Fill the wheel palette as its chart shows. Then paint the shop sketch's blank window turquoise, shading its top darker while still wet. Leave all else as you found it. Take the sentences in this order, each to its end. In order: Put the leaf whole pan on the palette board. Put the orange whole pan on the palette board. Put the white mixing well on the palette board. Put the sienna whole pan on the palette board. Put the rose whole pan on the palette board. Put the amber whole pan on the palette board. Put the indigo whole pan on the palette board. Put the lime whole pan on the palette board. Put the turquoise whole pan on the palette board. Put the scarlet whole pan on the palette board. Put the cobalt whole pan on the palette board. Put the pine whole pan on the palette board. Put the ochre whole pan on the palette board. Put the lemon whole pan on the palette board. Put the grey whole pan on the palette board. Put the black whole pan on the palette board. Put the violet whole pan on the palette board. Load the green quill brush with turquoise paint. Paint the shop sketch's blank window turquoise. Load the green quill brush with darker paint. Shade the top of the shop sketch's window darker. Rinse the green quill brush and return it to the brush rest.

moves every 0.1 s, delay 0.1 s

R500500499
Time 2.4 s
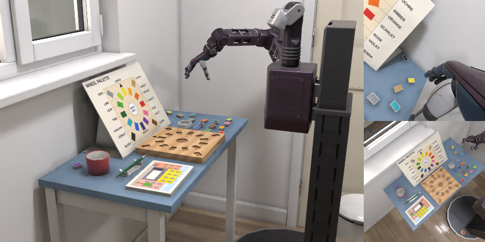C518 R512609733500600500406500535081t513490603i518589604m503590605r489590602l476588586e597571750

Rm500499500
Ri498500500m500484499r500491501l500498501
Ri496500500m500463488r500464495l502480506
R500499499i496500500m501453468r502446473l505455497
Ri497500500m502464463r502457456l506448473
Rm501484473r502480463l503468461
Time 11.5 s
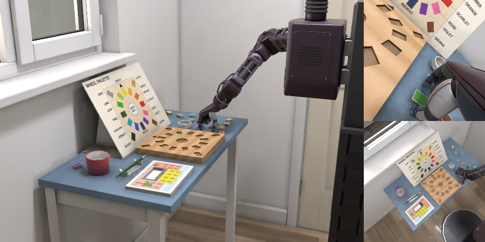C518 R521653684500600500409500542024t513514604i513565605m505537562r492533556l482533550e586567705

R500505499
R500506499
R500499499
hold
hold
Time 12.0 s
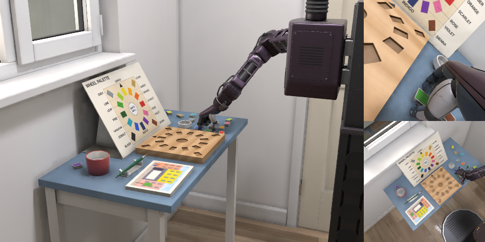C518 R521654684500600500409500542024t513514604i512565605m505537562r492533556l482533550e586568704

hold
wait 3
R499498499
R499496500t500506500i500494500
Rt500512500i500488500
Rt500512500i501488500
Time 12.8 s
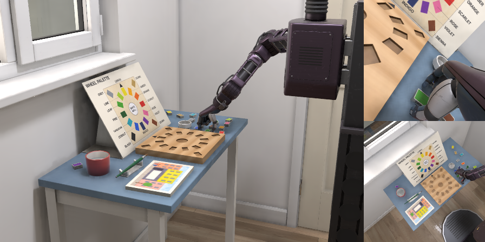C518 R521654684500600500409500542023t513515604i513564605m505537562r492533556l482533550e586568704

Rt500506500i501493500
R500499499t500504499i501494499m500500499r500500499l500500499
Rt501508498i501491497m500500497r500500497l500500498
Rt501511497i501488496l501500498
Rt501511497m500500497l501500498
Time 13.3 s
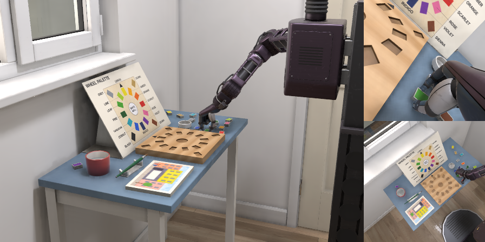C518 R521653684500600500409500542008t513524604i513553605m506537561r492533555l482533549e586567705

Rt501513496m500500497r500500498l501500498
Ri502489497r500500498
Rm500500497r500500498l500500498
Rr500500498l500500498
R500496498
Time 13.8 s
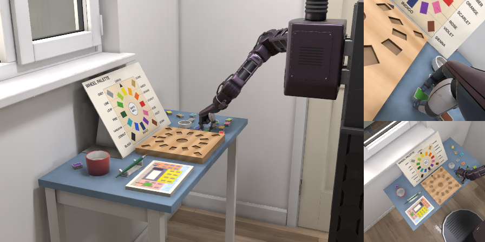C518 R521653684500600500409500542007t513526604i513553605m506537557r492533551l482533546e586567705

R499489497t501511497m500500498r500500498l500501498
R495481493501503500500
R488474486501507500500
R478473474500509500500m500501498r500501499l500501499
R468477461500510500500e458496486
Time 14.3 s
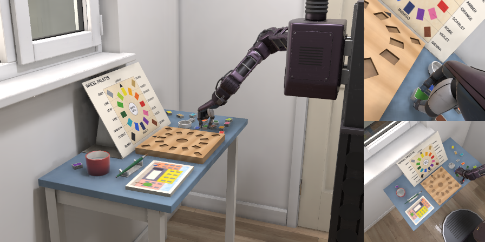C518 R519648683500600500410500544007t513526604i513553606m506537554r492533549l482534544e585565705

R461483453500510500500e446501477
R458490450500510500500e442504469
R458496449500510500500r500501499e442505462
R458500448500510500500e439498452
R459503450501510500500e442494445
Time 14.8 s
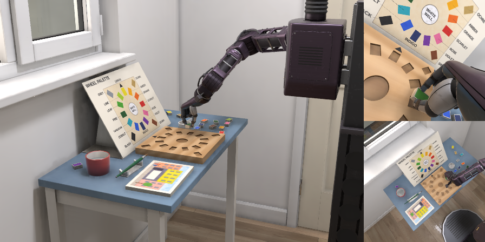C518 R500639660500600500420500560007t513526604i513553606m506538553r492534548l482535543e560566692

R460505453501510500500e450493443
R465508457500510500500e461501445
R471508464500510501500r499501499
R479509473500509501500
R486509482500508501500
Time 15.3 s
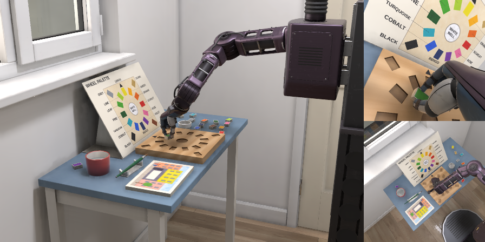C518 R482643638501600500432501574007t513526604i513553606m506538553r492535547l482535543e538566665

R492507489
R497504495501502500500
hold
hold
hold
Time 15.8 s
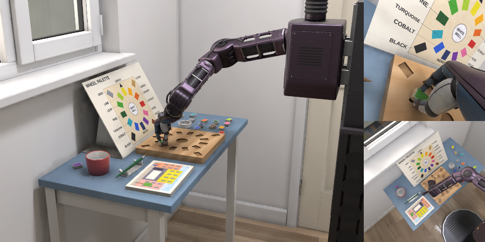C518 R478646633501600500438500579007t513526604i513553606m506538553r491536547l482535543e535570657

R502500500
hold
R503502500
R502504500
R501505500
R500504499
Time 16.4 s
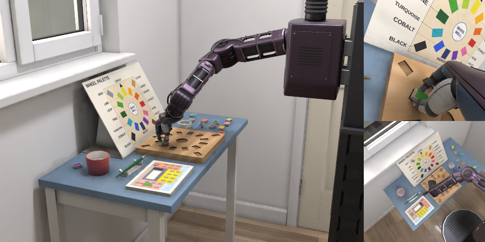C518 R479647633500600500438500578007t513526604i513553606m506538553r491536547l482535543e536570657

hold
hold
hold
R501499500
R501497500
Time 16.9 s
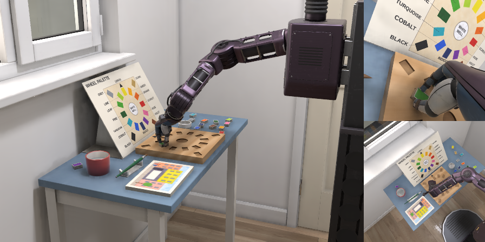C518 R479648633500600500438500578007t513525604i513553606m506538553r491536547l482535543e536571657

R501496499500501500500
R500497498
R500500498
R500503499
R500504499
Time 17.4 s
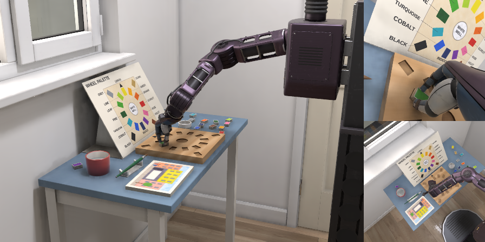C518 R479647633500600500439500579007t513525604i513553606m506538553r491536547l482535543e535571657

hold
R501499499
hold
hold
hold
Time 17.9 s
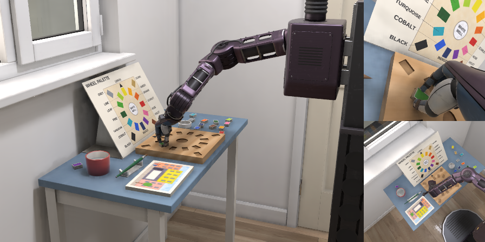C518 R479648633500600500439500579007t513525604i513553606m506538553r491536547l482535543e536571656

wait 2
Rt502508498i501491497
Rt500503499i500497499
Rt500499500i500501500
Rt500497500i500503500
Rt500495500i500505500
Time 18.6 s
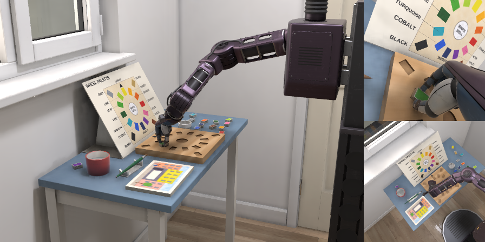C518 R479648633500600500439500579009t513525604i513554606m506538553r491536547l482535543e536571657

Rt500493500i500507500m500499504r500500503l500500501
Rt500496500i500505500m500498506r500499503l500498505
Rt500498500i500502500m500499507r500498506l500499503
Rm500500505r500500504
Rm500500504r500500503l501499502
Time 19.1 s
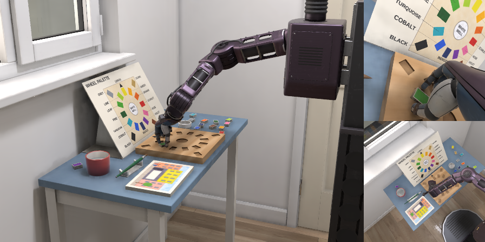C518 R479648633500600500439500579018t513518604i513561606m506536559r491534551l481534546e536571656

R500498499l501499503
R500492499r500500502
R501486500t500498500i500501500e499488504
R506486509l500500501e502485513
R511491520r500499501e507487522
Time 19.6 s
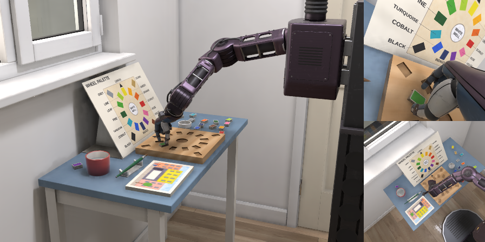C518 R479644633500600500439500579019t513517604i513561606m506536562r491534555l482533549e535569657

R519495535500499500500e515489535
R524496547500497500500e523487545
R528497555500495500500e529488549
R529499555500495500500e533488547
R529500554500496500500e537489544
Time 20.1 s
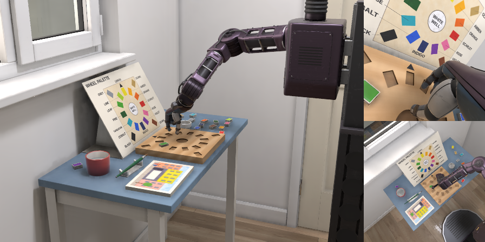C518 R489642654500600500435500576020t512516604i513562606m506536562r491534555l482533550e543563675

R529500555500496500500e540490541
R529500555500495499500e544496538
R528501554500495499500e548500535
R528502555500496500500
R528502554500496500500e548503525
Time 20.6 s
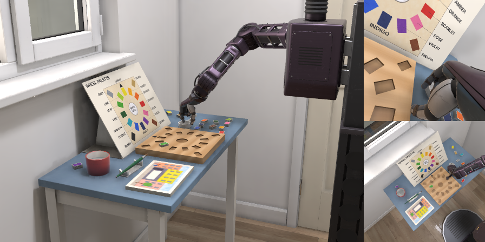C518 R502643682500600500429500570020t512516604i513562606m506536562r491534555l482533550e564560695

R528503555500496500500e548503521
R528504554500496500500e543500516
R526505550500496500500e539500512
R523505545501496500500e532504508
R518506535501496500500
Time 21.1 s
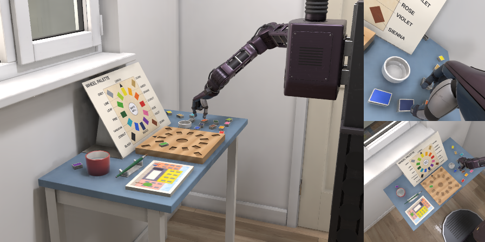C518 R514645707500600499425501566020t512516604i513562606m506536562r491534555l482533550e585561705

R512506523500497500500
R506505511500498501500
hold
hold
hold
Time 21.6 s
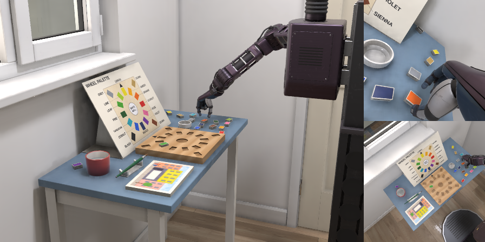C518 R520647718500600500422500562020t512516604i513562606m506536562r491534555l482533550e592562707

hold
R500499499
R500502499
R500508500
R500513500
R500514500
R500511499
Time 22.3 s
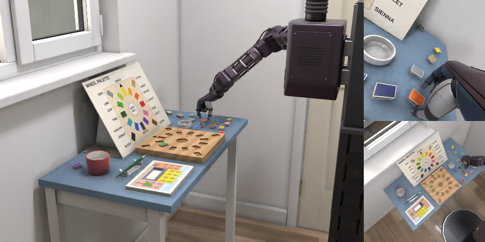C518 R519650718500600500422500562020t512516604i513562606m506536562r491534555l482533550e591564706

hold
hold
hold
Rt500512500i500488500
hold
Rt500507500i500495499
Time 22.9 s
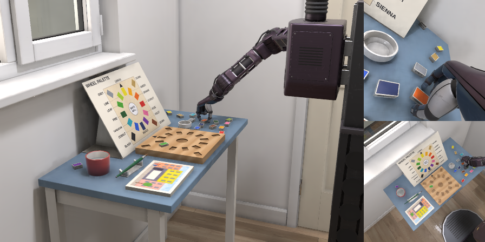C518 R519653718500600500422500562017t513518604i513560606m506536562r491534555l482533550e590566706

Rt501504499i501494498r500500499
Rt501508497i502490496m500500498r500500498l501501498
Rt501511496i502487496m500500497r500500497
Rt501511497
Ri501489497m500500497r500500498l501500498
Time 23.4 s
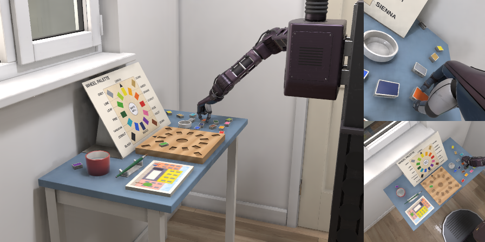C518 R519653718500600500422500562007t513525604i513553605m506536560r491534554l482533548e590566706

Rm500500497r500500498l500500498
Rr500500498
Rm500500497r500500498l500500498
R500498498
R499492497m500500497r500501498l500501498
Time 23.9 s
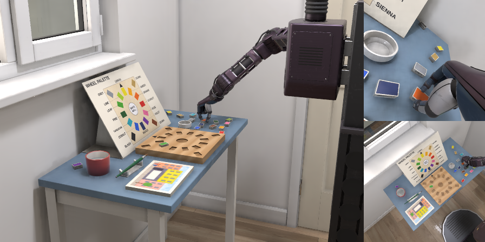C518 R519653718500600500422500562007t513525604i513552605m506536556r492533550l482533545e590566706

R497485493500498500500
R491479483500491500500
R485477471500484499500m500501499r500501498l500501499e496484501
R477478458500480499500e487484499
R471480447500479500500e479488496
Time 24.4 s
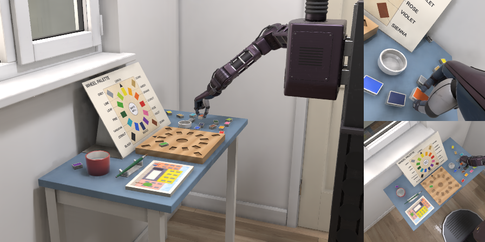C518 R515645710500600500413500550007t513525604i513552605m506537553r492535548l482535543e590562706

R468485441500479500500e473491493
R467490438500479500500e465494489
R469497440500480500500e462498486
R471501444500480500500
R475505454500479500500
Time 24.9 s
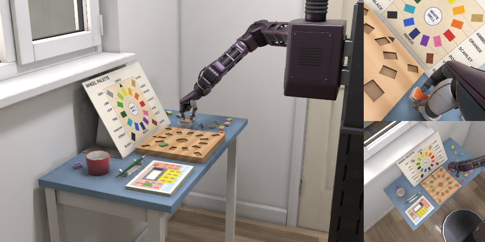C518 R500640681500600501401500517008t513525604i513552605m506537553r492535547l481535543e575558702

R481509463499480500500
R488512476499482501500
R494513486500486501500e491509493
R497508494500492501500e497508497
Re499505499
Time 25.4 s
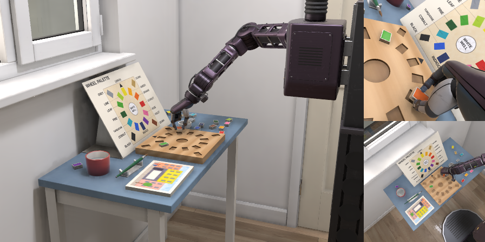C518 R493645668500600500401500487008t513525604i513552605m506537553r492535547l481535543e563560695

hold
hold
R501500499
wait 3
R502501499
R502503499
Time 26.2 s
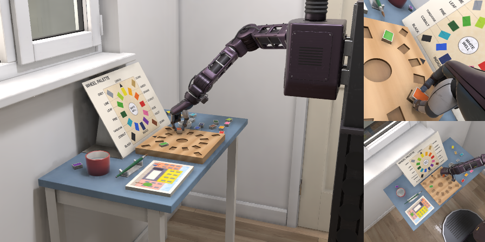C518 R493646667500600500401500486008t513525604i513552605m506537553r492535547l481535543e563561695

R501504499500499500500
R500504499
R500504498
hold
hold
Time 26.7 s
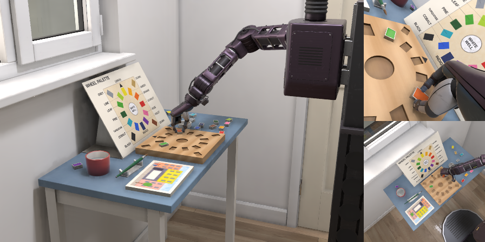C518 R493648667500600500401500485007t513525604i513553605m506537553r492535547l481535543e563563695

R501499499
hold
hold
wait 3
Rt500506499i501495499
Rt500501500i500499500
